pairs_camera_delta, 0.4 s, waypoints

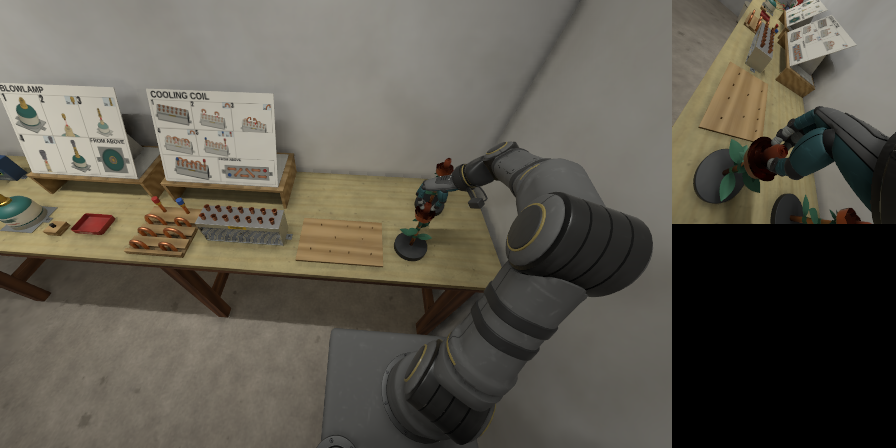R 254 -51 688, 1 61 79, -83 -43 34, 14, tips 11 23 104, 21 49 105, 5 50 105. Camera 731, 0 -61 -79

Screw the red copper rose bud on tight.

position x=+0 y=+1 z=+0 rotation rx=+0.1 ry=+31.3 rz=+40.5 grip=-14 thumb thumb_x=+3 thumb_y=+12 thumb_z=-3 index index_x=-1 index_y=-6 index_z=-2 middle middle_x=+0 middle_y=-4 middle_z=-2
